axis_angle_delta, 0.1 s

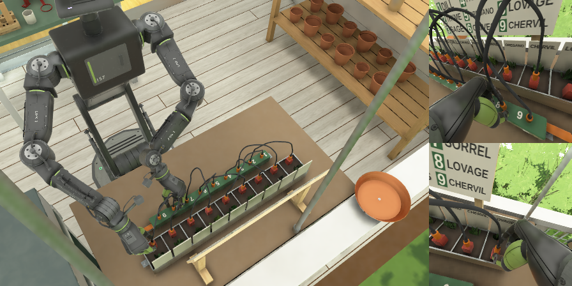R 700 -183 914, 3 39 -92, 99 -14 -3, 12, tips 15 28 124, 15 66 125, 7 43 74, -10 41 66, -22 39 60. L 607 -42 869, 24 -31 -92, -70 -71 5, 13, tips 15 -27 124, 15 -67 125, 7 -43 74, -10 -40 66, -22 -39 60. Base. Camera 1132 -247 2206, -43 31 -85, 56 83 3

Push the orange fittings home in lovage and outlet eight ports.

right position: 0.1 0.0 0.1; rotation: 0.24 0.97 -0.01 2.7; gripper: 0.6; thumb: 0.0 0.4 0.0; index: 0.0 -0.5 0.0; middle: 0.0 0.0 0.0; little: 0.0 0.0 0.0
left position: 0.1 0.0 0.0; rotation: -0.68 0.73 0.03 1.3; gripper: 0.6; thumb: -0.1 -0.4 0.0; index: 0.0 0.5 0.0; middle: 0.0 0.0 0.0; little: 0.1 0.0 0.0
